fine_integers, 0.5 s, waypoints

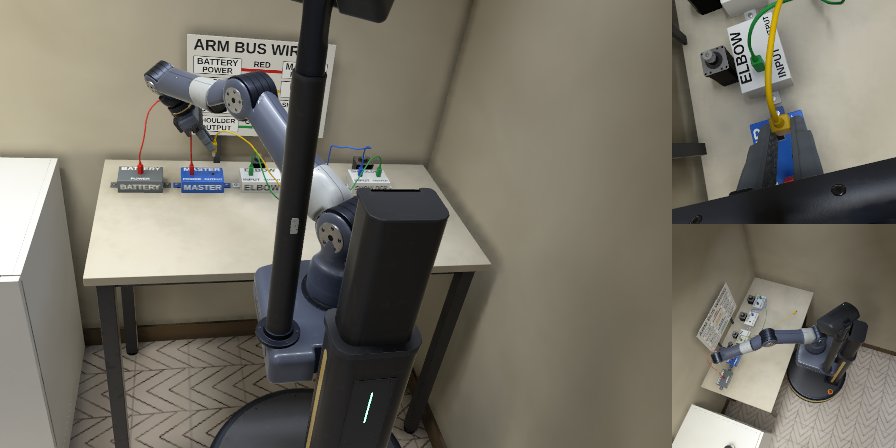R 588 256 147, -2 -56 -83, -100 2 0, 15. Base. Camera -865 347 911, 78 -27 -56, -22 -96 15
58784,25570,14676,18574,-19009,5652,1485,0,0,0

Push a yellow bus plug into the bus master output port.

61019,25664,8693,18325,-18598,6132,0,-4,2,1
